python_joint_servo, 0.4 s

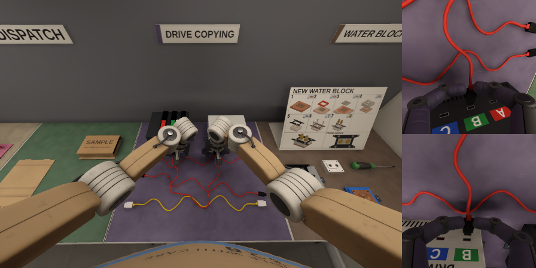R joints 38 -11 -28 53 -22 -80 -39, 484 -62 39, 20 0 -98, -2 100 0, 10, tips 0 -14 130, 0 13 130. L joints 42 -10 -41 48 -8 -90 -42, 477 125 40, 15 31 -94, -7 95 30, 9, tips 0 14 133, 0 -11 130. Torso joints 643. Base. Head 0 50. Camera 94 0 658, 64 0 -77, 0 -100 0
right.servo_j([0.659, -0.192, -0.496, 0.929, -0.380, -1.401, -0.686])
right.gripper.move(0.010)
right.move_thumb(0.000, -0.014, 0.130)
right.move_index(0.000, 0.013, 0.130)
left.servo_j([0.726, -0.173, -0.715, 0.840, -0.146, -1.578, -0.733])
left.gripper.move(0.009)
left.move_thumb(0.000, 0.014, 0.133)
left.move_index(0.000, -0.011, 0.130)
torso.move(0.643)
base.move(0.000, 0.000, 0.000)
head.move(0.000, 0.873)

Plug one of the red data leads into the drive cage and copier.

right.gripper.move(0.000)
right.move_thumb(0.000, 0.009, 0.111)
right.move_index(0.000, -0.022, 0.096)
left.gripper.move(0.000)
left.move_thumb(0.000, -0.014, 0.104)
left.move_index(0.000, 0.022, 0.103)
